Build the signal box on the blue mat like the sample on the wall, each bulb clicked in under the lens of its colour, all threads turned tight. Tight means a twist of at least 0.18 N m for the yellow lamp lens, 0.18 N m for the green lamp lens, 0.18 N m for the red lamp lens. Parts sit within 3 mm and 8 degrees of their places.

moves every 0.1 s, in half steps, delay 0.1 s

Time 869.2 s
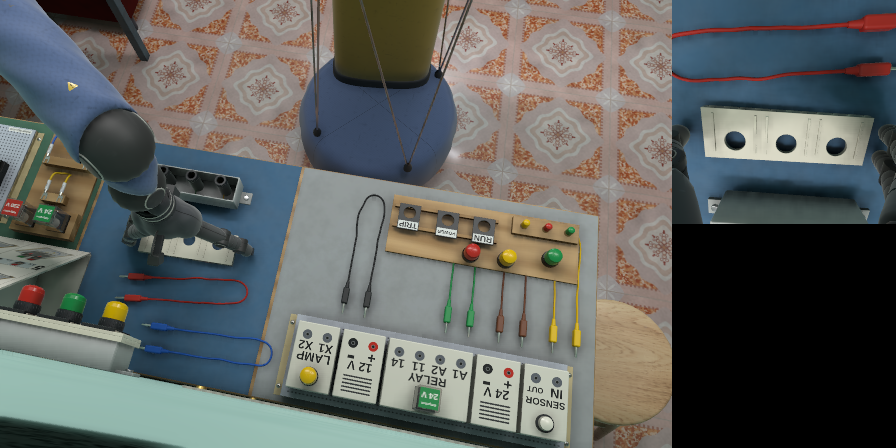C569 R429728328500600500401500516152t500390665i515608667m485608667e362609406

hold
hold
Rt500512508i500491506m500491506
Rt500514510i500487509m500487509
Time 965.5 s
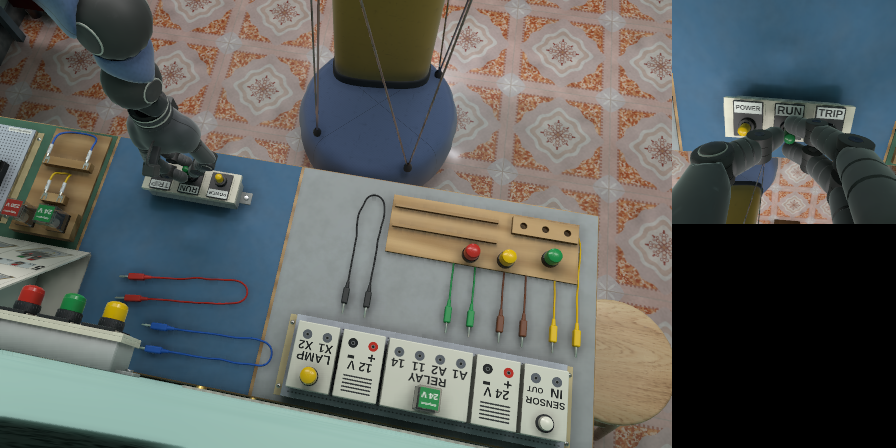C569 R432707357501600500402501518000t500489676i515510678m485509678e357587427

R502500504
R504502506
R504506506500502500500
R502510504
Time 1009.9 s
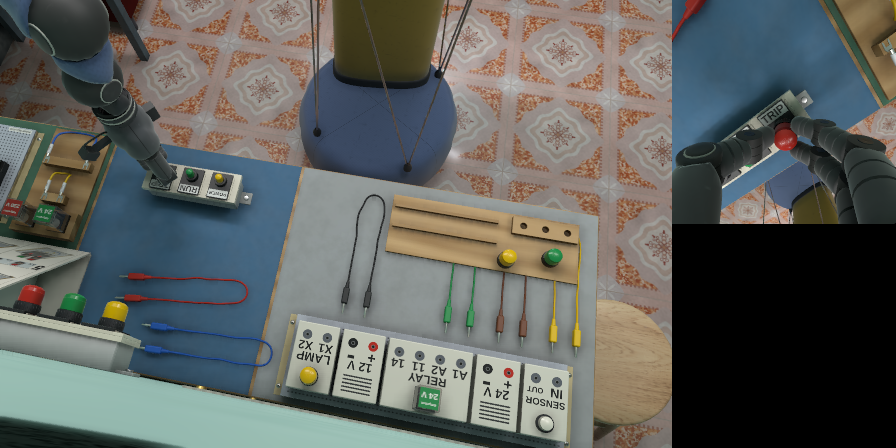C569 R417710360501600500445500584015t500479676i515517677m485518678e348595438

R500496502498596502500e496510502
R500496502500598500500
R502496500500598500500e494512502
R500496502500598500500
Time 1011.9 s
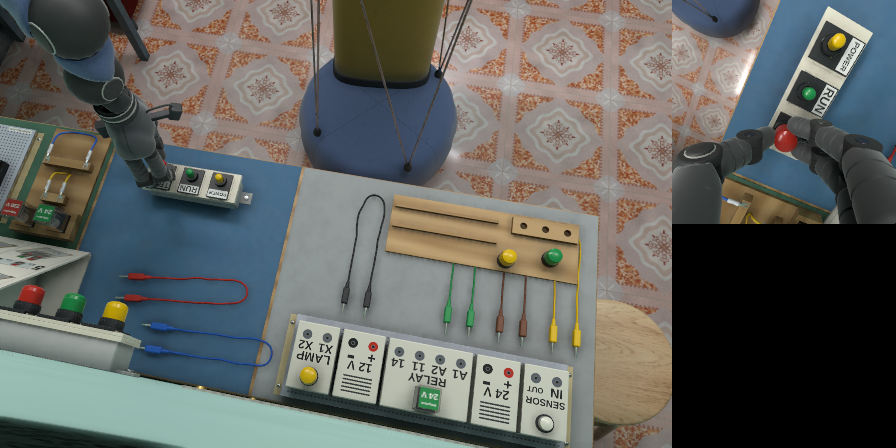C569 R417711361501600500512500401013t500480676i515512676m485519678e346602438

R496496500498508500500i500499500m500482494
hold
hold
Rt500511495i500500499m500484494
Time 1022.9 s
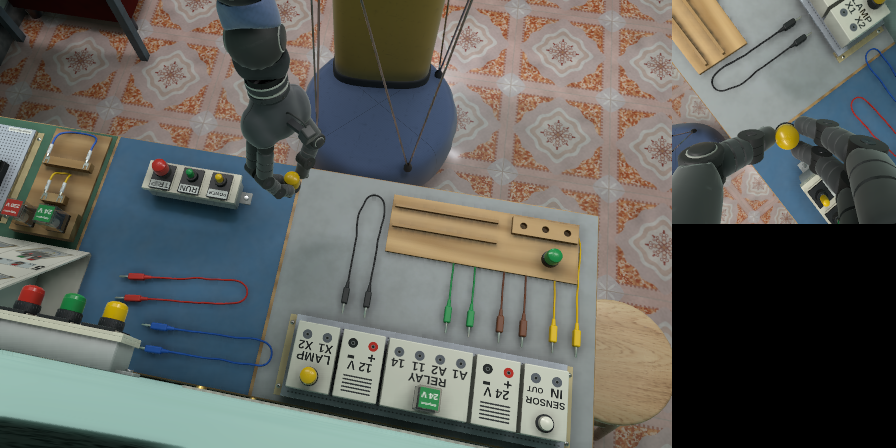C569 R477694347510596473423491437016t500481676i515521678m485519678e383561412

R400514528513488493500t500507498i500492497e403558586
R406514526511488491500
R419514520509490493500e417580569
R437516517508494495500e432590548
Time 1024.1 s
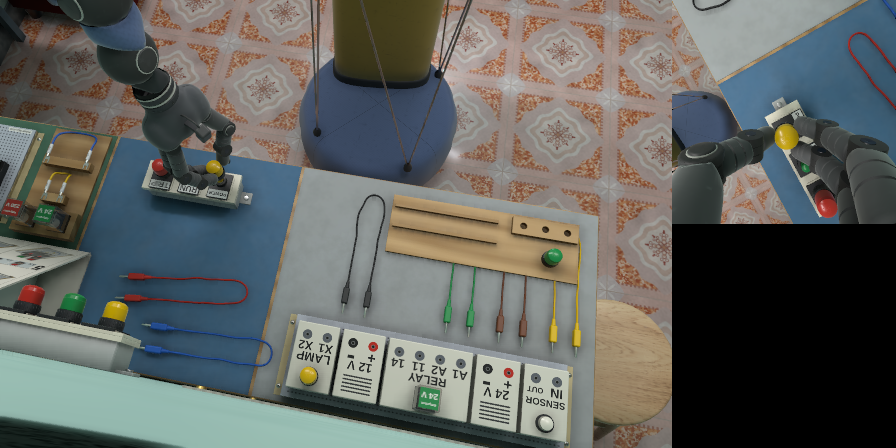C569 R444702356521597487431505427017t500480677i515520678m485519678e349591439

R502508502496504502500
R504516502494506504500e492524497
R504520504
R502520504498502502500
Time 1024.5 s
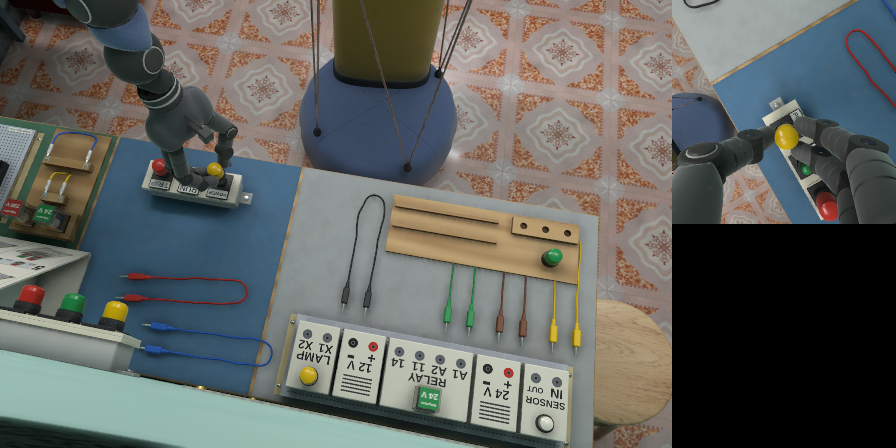C569 R444705356519597484429502429017t500480677i515520678m485519678e349593438

R502516502498502500500
R502510502
R502508502
R502506502
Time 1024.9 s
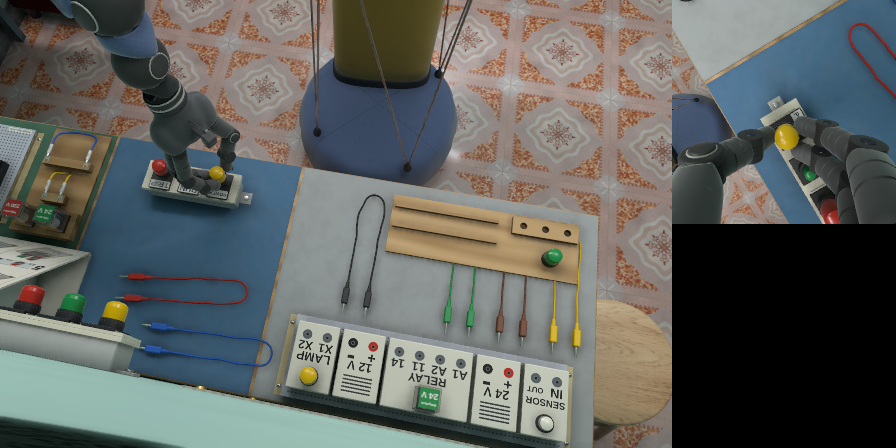C569 R444709356519597483429502430017t500480677i515520678m485519678e348595437

hold
R502498500500500502500
R504498498509500511500
R506498498518500521500
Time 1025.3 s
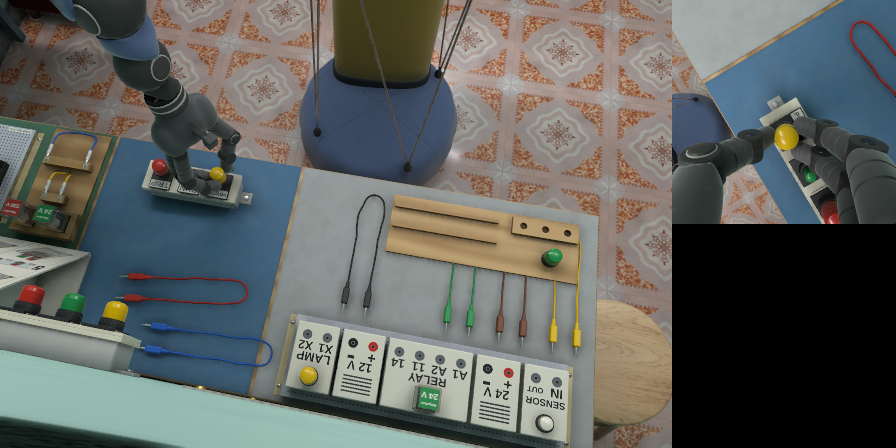C569 R444710356518597484429501430016t500480677i515520678m485518678e348596436

R510498495522500524500
R508498495522506524500
R506498498515540515500e553470440
R504498498506576506500
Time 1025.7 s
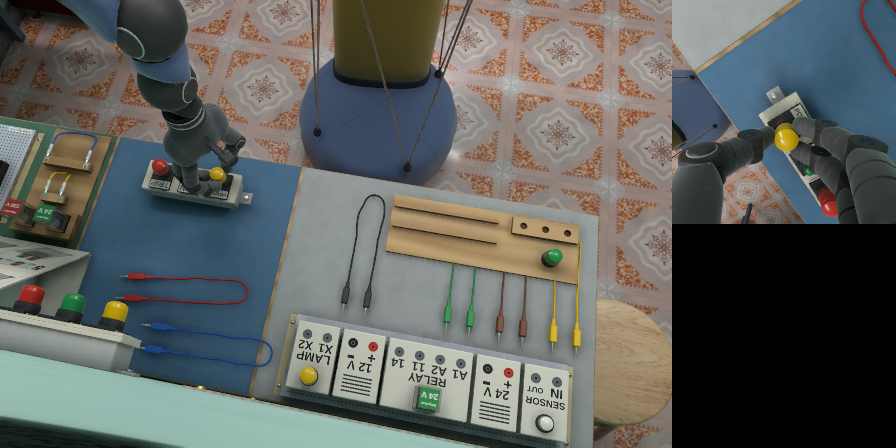C569 R445710356502600499425500433016t500480677i515519677m485518678e361585419

R500498500502596502500i500495499
R500500500500600500500e496514496
R502498500500602500500
R502498500500600500500
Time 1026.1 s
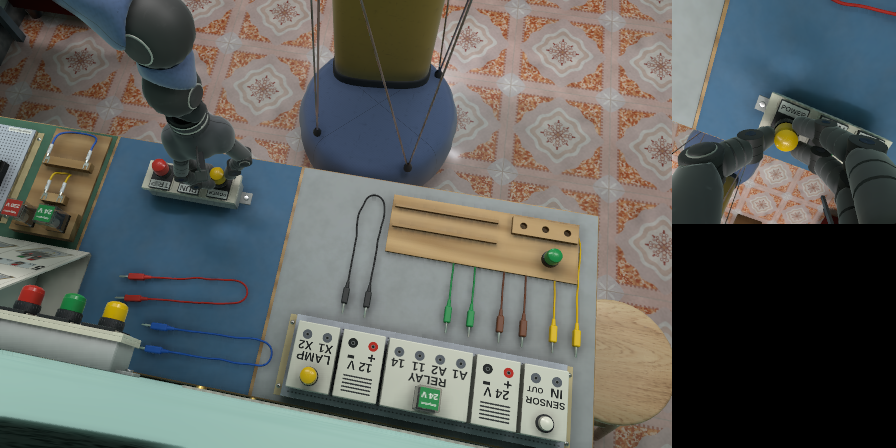C569 R445710355501600500400501506016t500480677i515519677m485518678e363586416

R502500500500598502500e496512498
R500498500500598502500
R500498500500598500500e496512500
R500500500500600500500
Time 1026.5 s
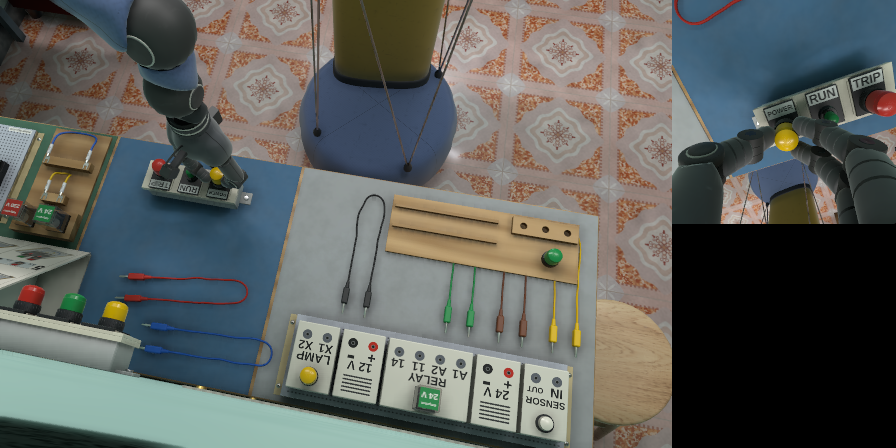C569 R445710355500600500423500564016t500480677i515519677m485518678e363587416

R500498500500600500500e492514501
R500498502500598500500
R500500502500598500500e494514502
R500500502500598500500
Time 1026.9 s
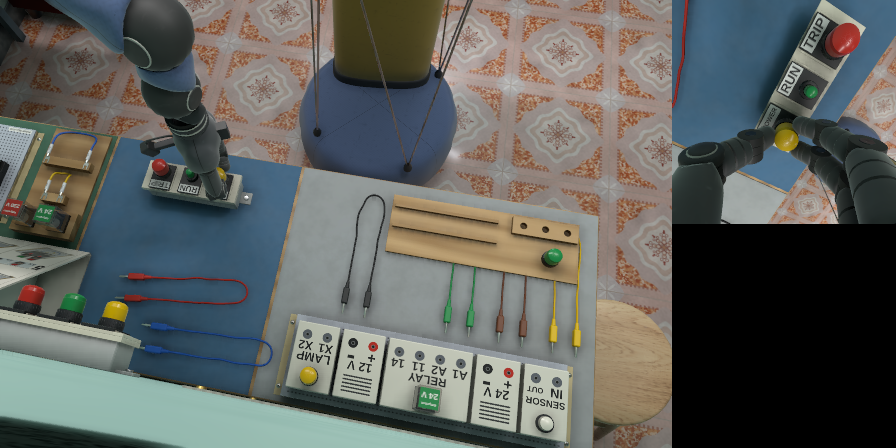C569 R444710355501600500486500599016t500480677i515518677m485518678e362590416

R500498502500598500500e494512502
R500498502500598500500
R502498504500598500500
R502498504500598500500e496512500
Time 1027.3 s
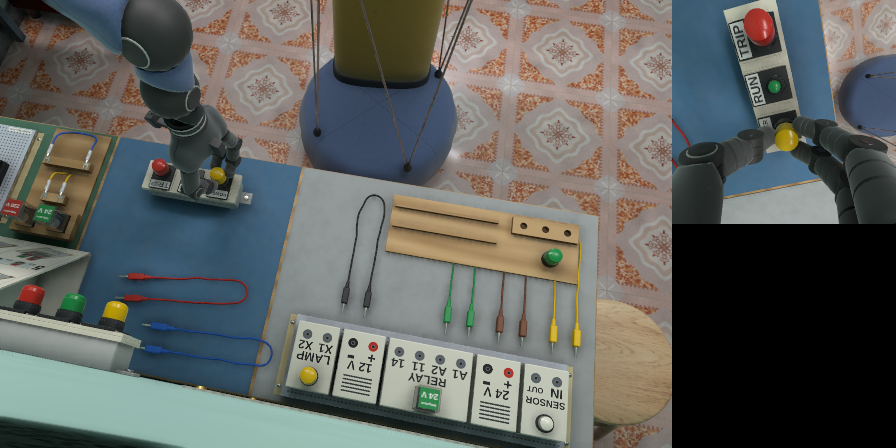C569 R444710355501600500563500578016t500480677i515518677m485518678e361593416

R502498504500598500500
R502498504500598500500
R502500504500598500500e492514503
R502498504500598500500
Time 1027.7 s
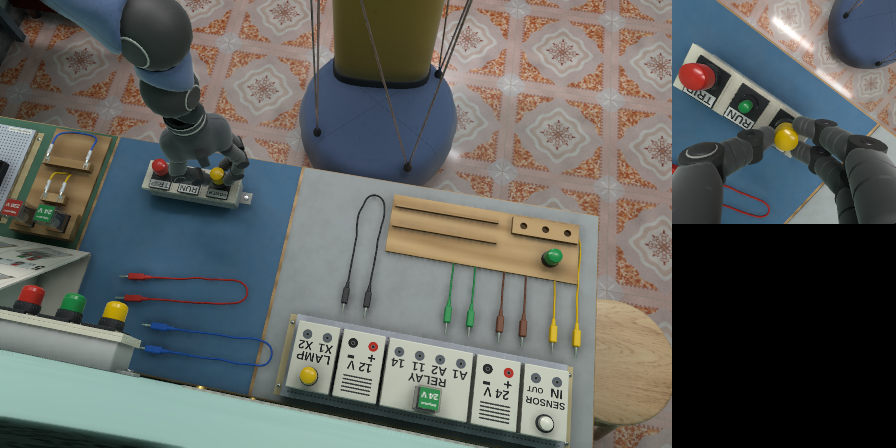C569 R443710355501600500599500516016t500480677i515518677m485518678e360594416

R504498504500598500500e494510502
R504498504500598500500
R504498504500598500500e494512502
R504500502500598500500
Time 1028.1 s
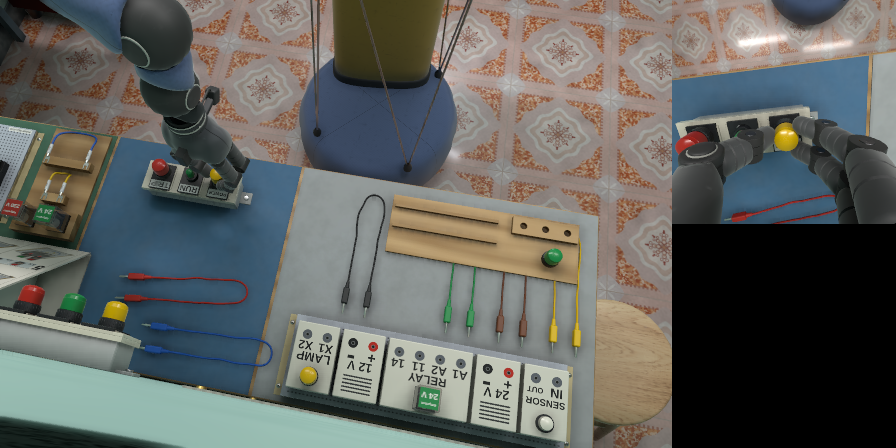C569 R444710355500600500589500455016t500480677i515518677m485518678e360595416

R504498502498600500500e494510502
R504498502498600500500
R506498502500598500500e496510500
R504498502500598500500
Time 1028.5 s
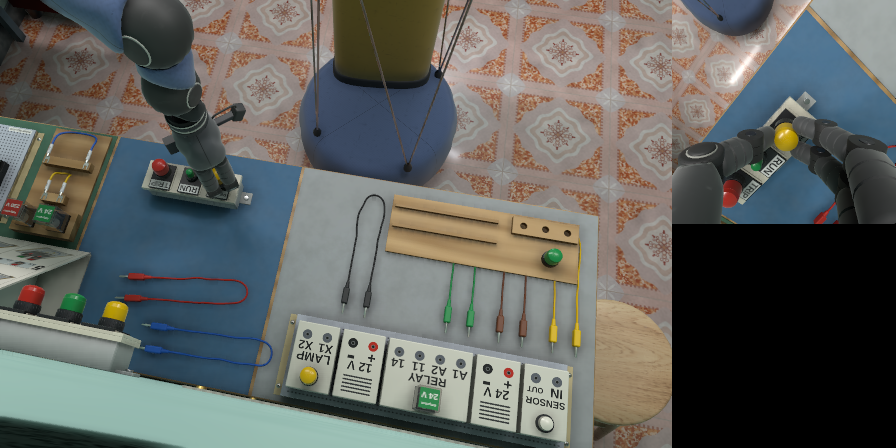C569 R444710356500600500536500407016t500480677i515518677m485518678e359597416

R504498500500586500500t500505498i500497499m500497498e494510502
R504498500500552500500t500501500i500499500m500499500e496496504
Rt500499500i500501500m500501500
R504496502498502500500t500498500i500503500m500503500e500492504
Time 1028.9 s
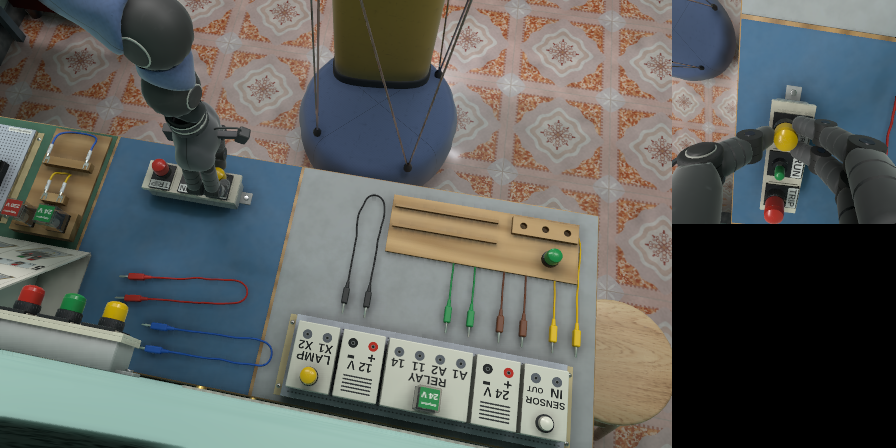C569 R444710356501600500487500401017t500479677i515518677m485518678e359597416

Rt500497500i500504500m500504500
R502496502t500497500i500504500m500504500
Ri500502500
R500498502500488500500i500501500m500502500
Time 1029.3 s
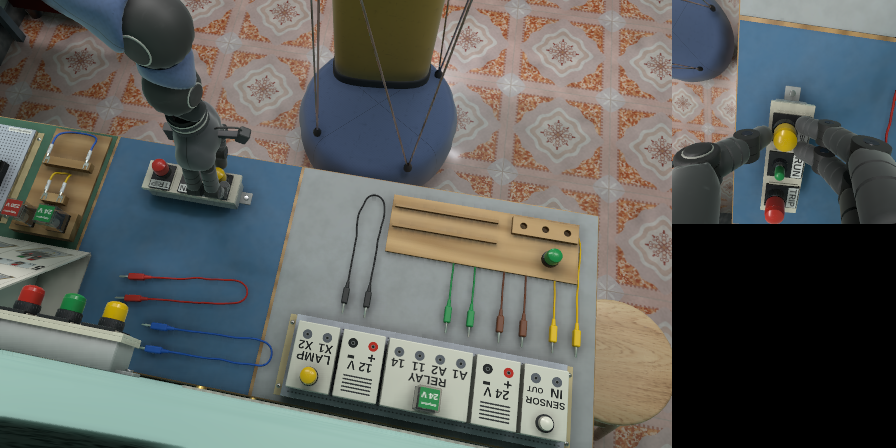C569 R444710356501600499486500401024t500475677i515522678m485522678e359596416

R500496502500452500500i500501500
R500494502500418502500e500496502
R502494502500406502500
R502496502500406500500e502492504
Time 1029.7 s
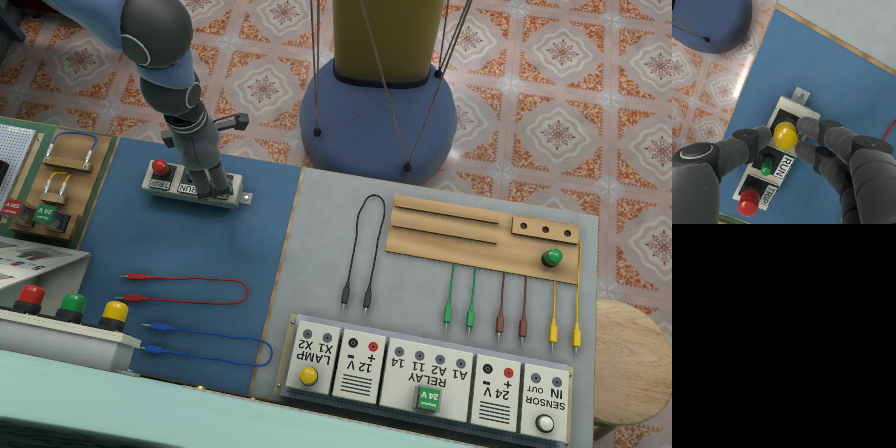C569 R444709356500600499527499404026t500475677i515523678m485524678e359595416

R500496500500404500500
R500496500500402500500
R500498500500404500500e500498502
R500498500500404502500
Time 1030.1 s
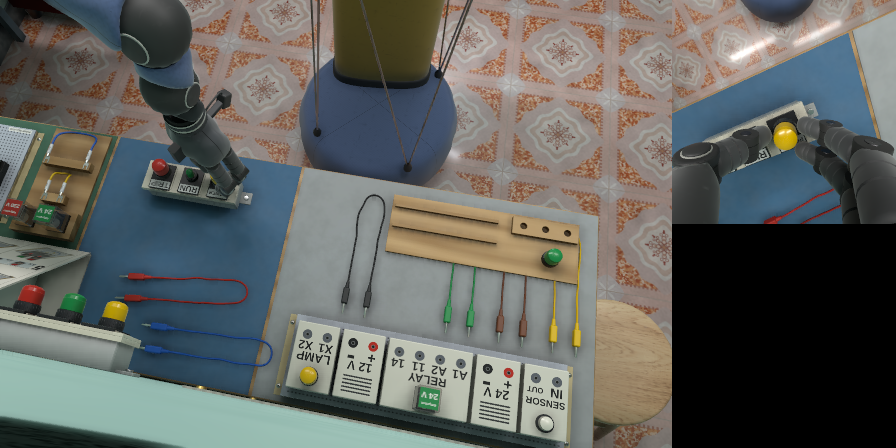C569 R444709355501600500584499445026t500475677i515524678m485524678e360594417

R502496500500406502500e502492500
R504496500500404500500
R502496500500404500500e502494502
R502498500500404500500
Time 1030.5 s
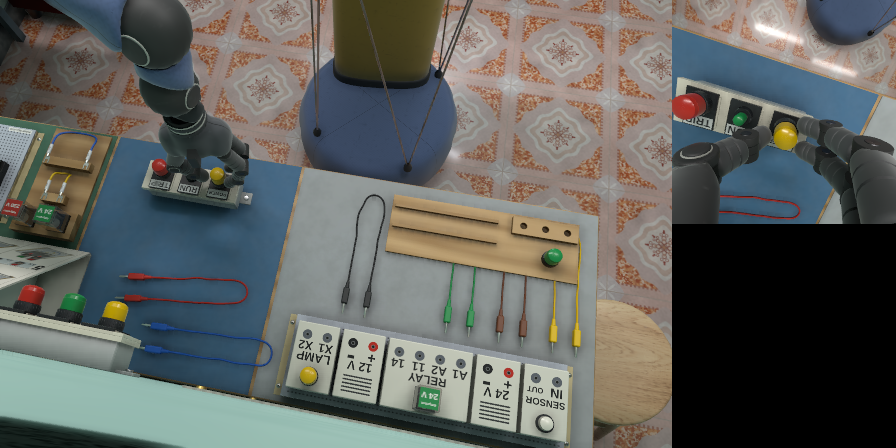C569 R444709355501600500598499522026t500475677i515524678m485524678e361591416

R502496500500406500500e502494502
R504498500500406500500
R504496500500404500500e504492500
R504498502500404500500
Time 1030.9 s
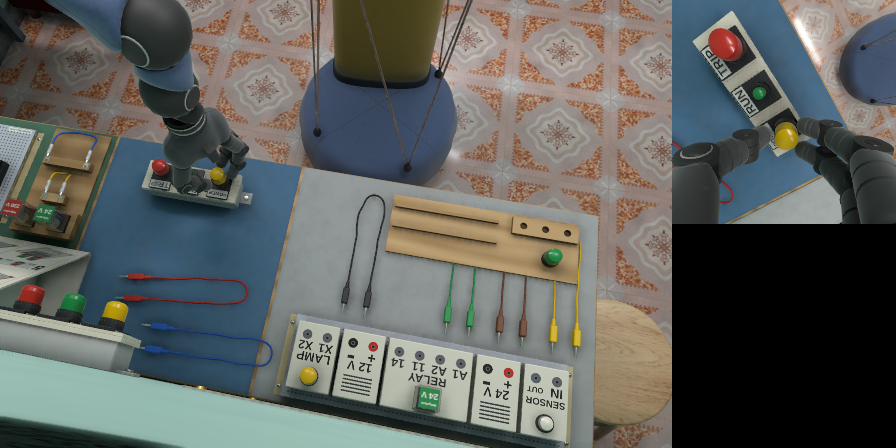C569 R444709355501600500560499580026t500475677i515524678m485524678e362589416

R504496502498404500500e502494502
R502498502498404500500
R502496502500404500500e502492502
R504498502500406500500
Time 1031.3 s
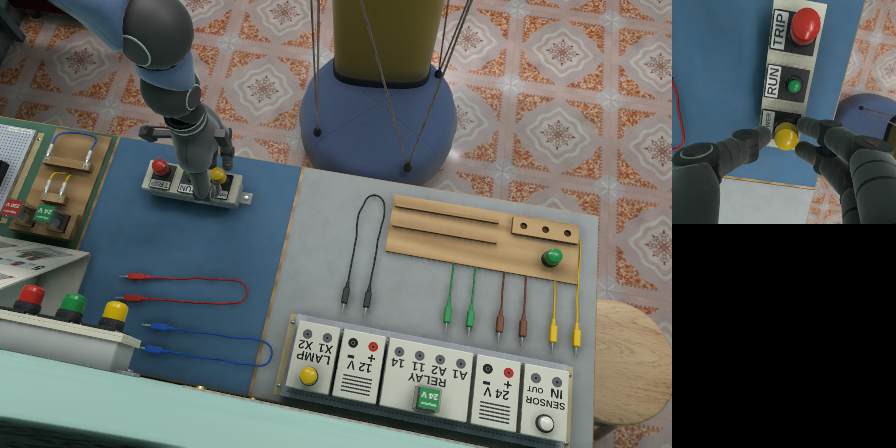C569 R444709355501600500501500600026t500475677i515524678m485524678e362588416

R504496502500406500500
R504498504500404500500e502494502
R504496504500404500500
R504496504500404500500e504492502
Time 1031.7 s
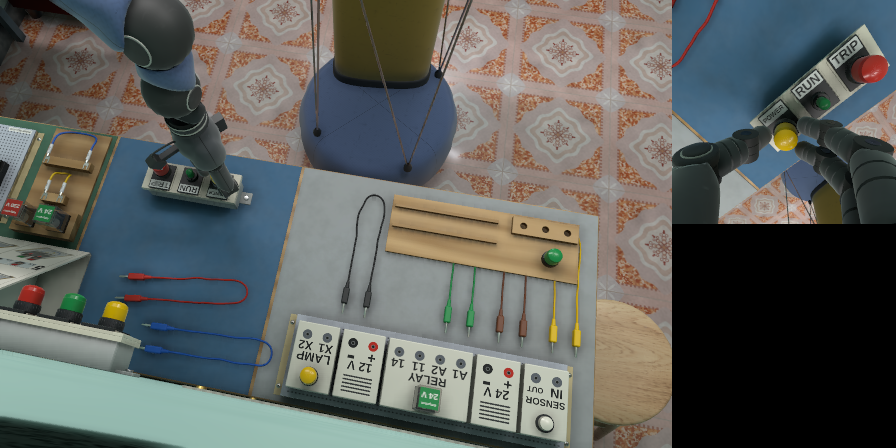C569 R444709355501600500436501577026t500475677i515524678m485524678e364586416

R502496504500404500500
R502498502500404500500e502492502
R502498502500406500500
R502496504498404500500t500502500m500499500
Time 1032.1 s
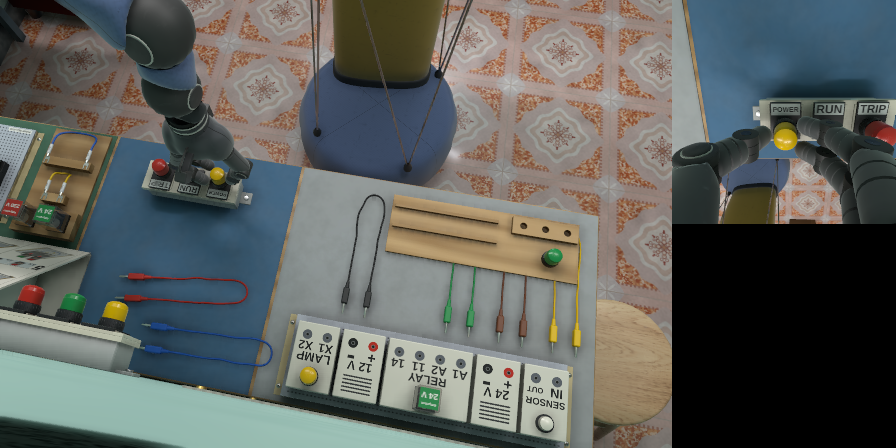C569 R445709355501600500401501517026t500475677i515524678m485524678e365583416

R500498504500404500500t500507500i500496501m500495500e500494504
R500498504500404500500
R502496502500414500500t500503499i500496500m500495500
R502496504500436500500t500501499i500494500m500495500e484528501
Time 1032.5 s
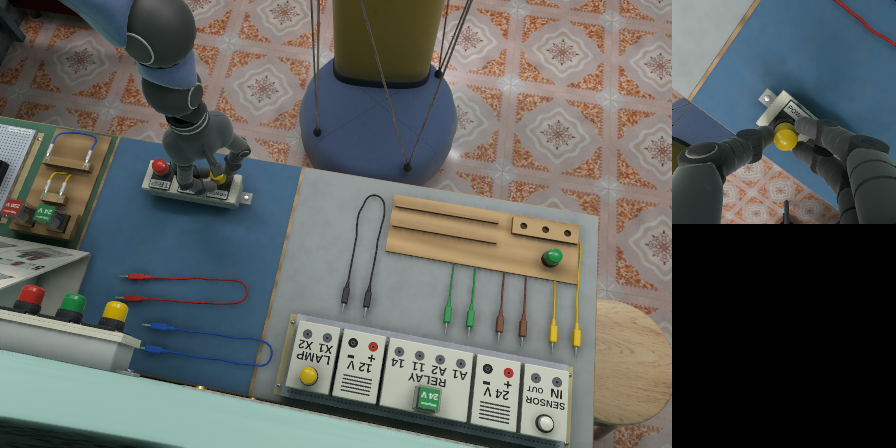C569 R445709355501600500417500444019t500478678i515520678m485520678e366581417

R500498502500478500500i500494500m500499500
R500498502500536500500t500502499i500499499m500498499
R504498502500578500500t500507497i500498498m500496498
R504498500500596502500t500512496i500495498m500493498
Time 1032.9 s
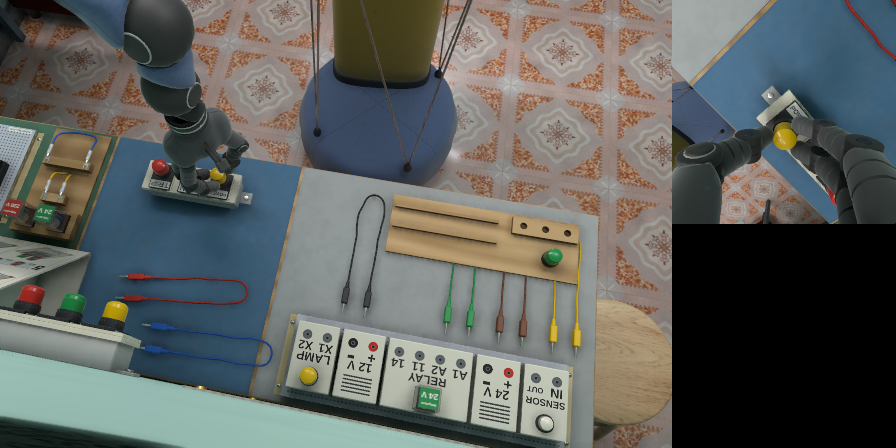C569 R444709355501600500414501450018t500478677i515518678m485519678e364585417

R502498500500600502500t500514495i500492497m500491497e496512498
R502498500500600500500i500492497m500491497
R502496500498600500500e492512503
R500496500498598500500
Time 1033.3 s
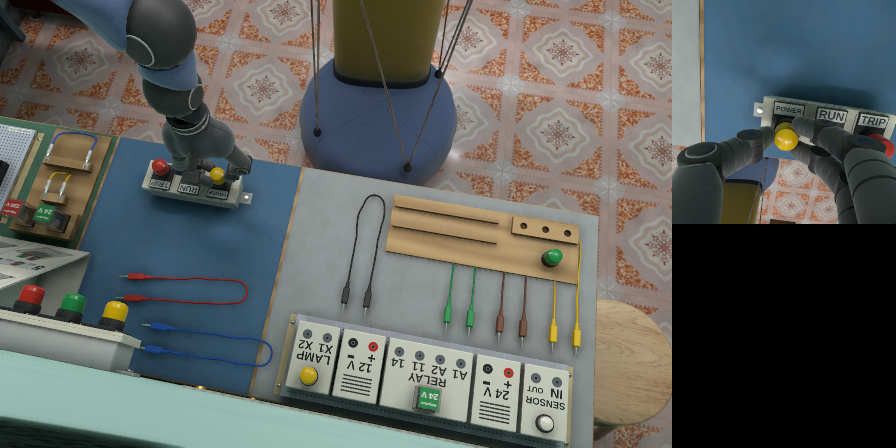C569 R445710355500600500404501529015t500480676i515518678m485518678e363588416

R500496500500600500500e494512500
R500498500500600500500
R500498500500596500500e502496502
R500496502500596500500
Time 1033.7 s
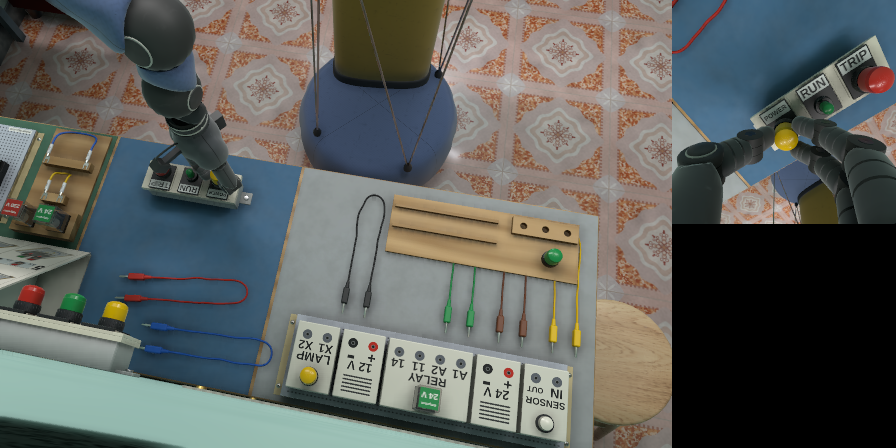C569 R444710355501600500441500581015t500480676i515518678m485518678e362589416

R500496502500598500500e496504504
R500498502500600500500
R500496502500598502500
R500496502500598502500e494512500
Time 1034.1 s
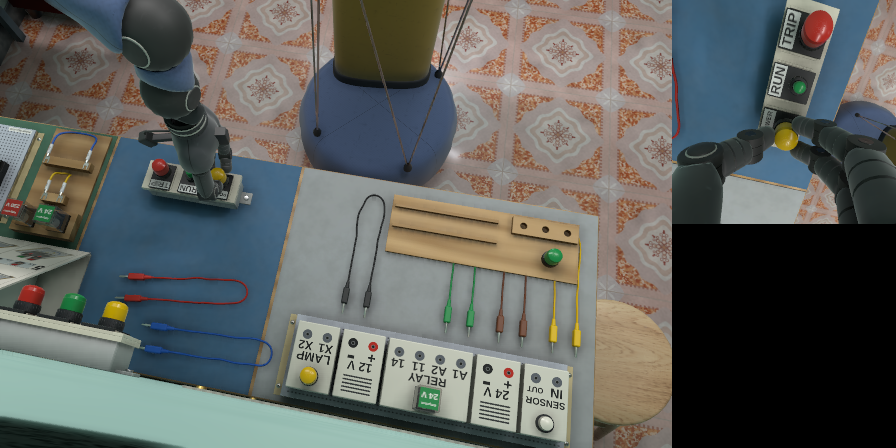C569 R444710355501600500518500598015t500480676i515518678m485518678e362590416

R500498502498598500500
R500496504498598500500e492510505
R500496504500600500500
R502498502500596500500e496510500
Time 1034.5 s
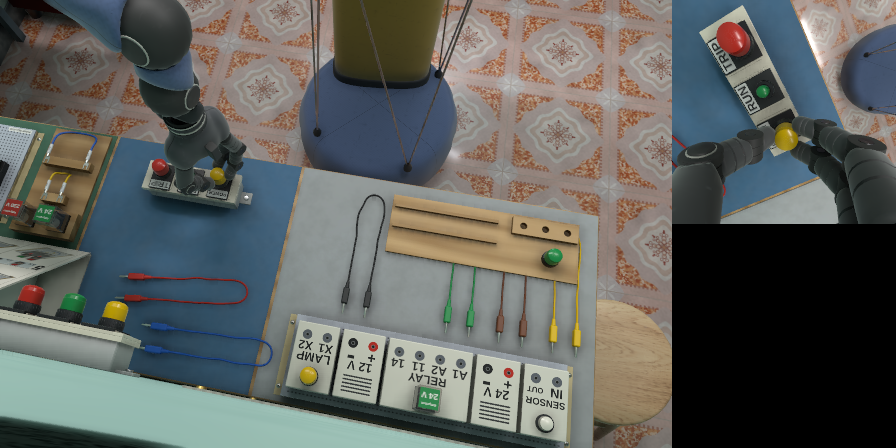C569 R444710355501600499573500568015t500480676i515518678m485518678e361591416

R502498504500596500500
R502496504500594500500
R502498504500596500500e496512500
R502498504500596500500
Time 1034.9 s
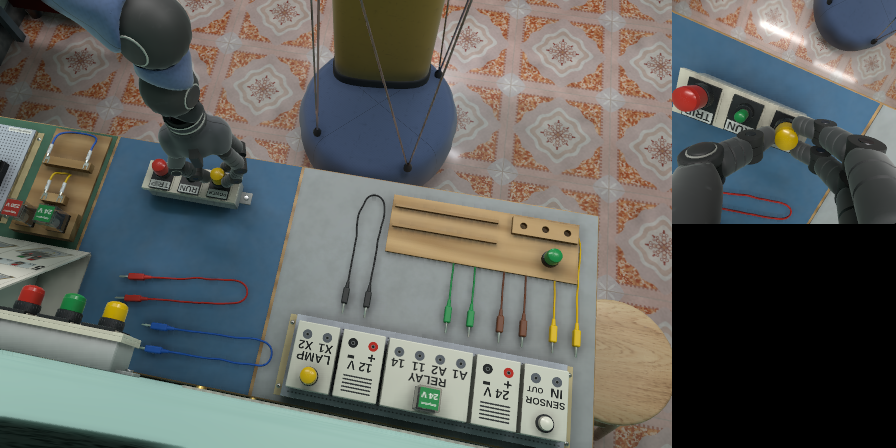C569 R443710355501600500600499495015t500480676i515518678m485518678e360594416

R504496502500594500500e498508500
R504496502500594500500
R504496502500594500500
R504498502500596500500e496510500
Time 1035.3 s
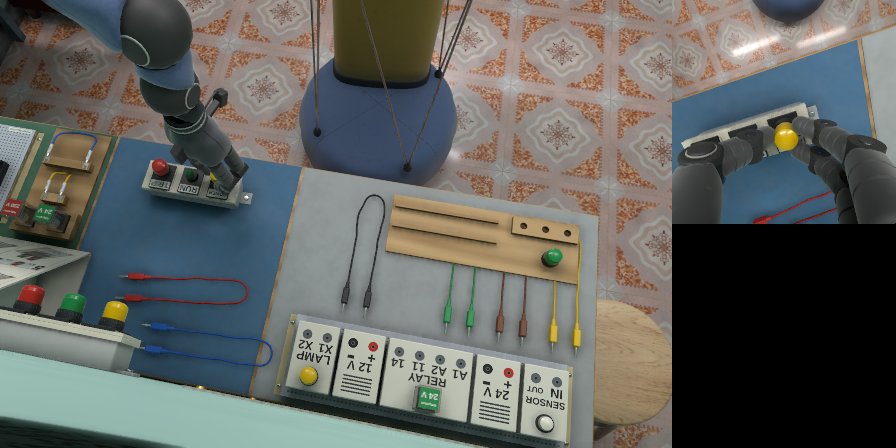C569 R444710356501600500573499432015t500480676i515518678m485518678e359596416

R504498502500596500500
R504496502500594500500
R504498502500594500500e496510500
R504498500500592500500t500510497i500493498m500492497
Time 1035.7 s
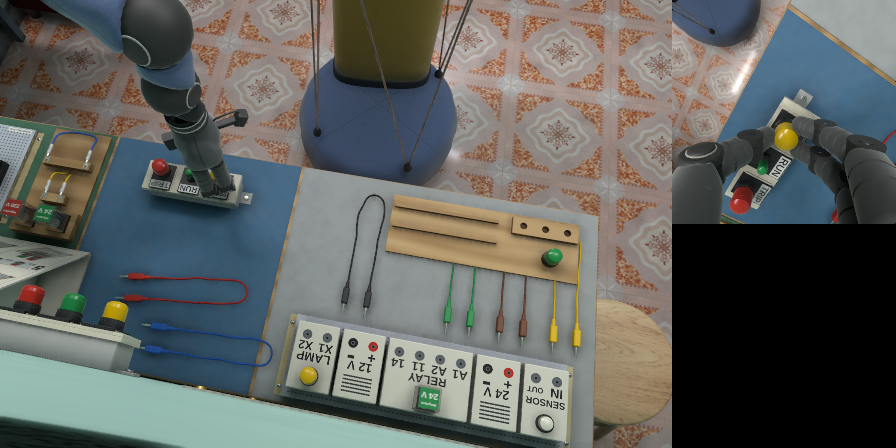C569 R444710356501600500520500402015t500480676i515518678m485518678e359597416

R504496500500564500500t500504499i500497499m500497499e500498502
R502496502500528500500t500499500i500501500m500501500
Rt500499500i500502500m500502500e500490504
R502496502t500498499i500503500m500503500
